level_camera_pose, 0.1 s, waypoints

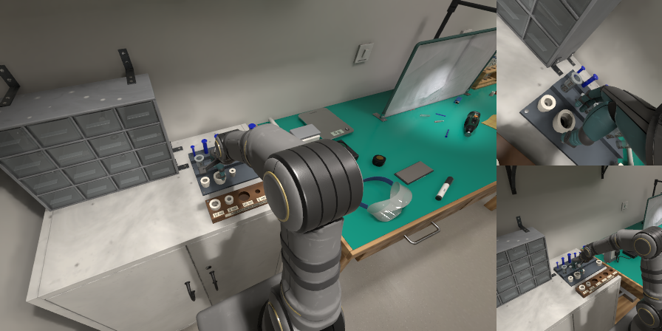R -93 545 504, 1 100 0, -40 0 92, 49, tips 12 8 105, 20 71 105, 5 70 105. Base. Head -24 46. Camera 603, 0 72 69, 100 0 0
R477636376501600500460500592049t500500500i500500500m500500500 B500500500 E500500

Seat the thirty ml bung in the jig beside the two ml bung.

R476638378501600501460499592049 B501500500 E503497
